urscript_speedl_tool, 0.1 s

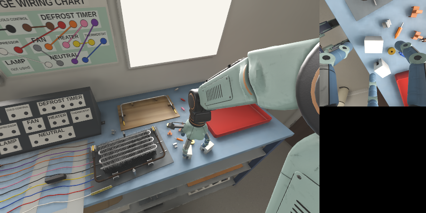R 133 535 331, 0 100 1, 56 -1 83, 97, tips 0 -54 150, 50 29 151, -50 29 151. Base. Camera 633, 0 69 72, 100 0 0

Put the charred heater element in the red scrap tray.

speedl(in_tool([0.140, -0.155, -0.011, -0.32, 0.04, -0.66]), a=5)
rq_move(76)
set_thumb([0.000, 0.036, -0.005])
set_index([-0.033, -0.016, -0.003])
set_middle([0.024, -0.015, -0.008])
set_base([0.000, 0.000, 0.00])
